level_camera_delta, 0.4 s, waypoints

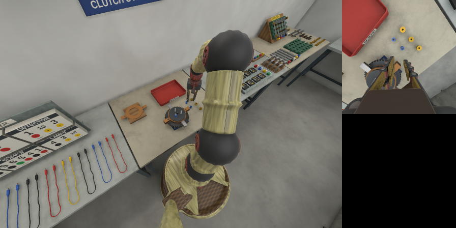R 156 718 592, 0 100 1, 99 0 -15, 28. Camera 880, 0 85 53, 100 0 0

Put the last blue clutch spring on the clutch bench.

R390488386499500500500
